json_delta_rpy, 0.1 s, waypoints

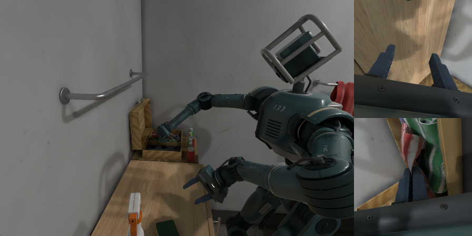R 558 -449 87, 1 -90 -43, 12 43 -90, 3. L 432 152 101, 66 -30 -69, 63 -29 72, 58. Base. Camera 513 781 585, -2 -95 -30, -100 1 3

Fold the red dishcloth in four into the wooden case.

{"right": {"grip": 0.12}, "left": {"position": {"x": -0.5, "y": -0.1, "z": 0.0}}}
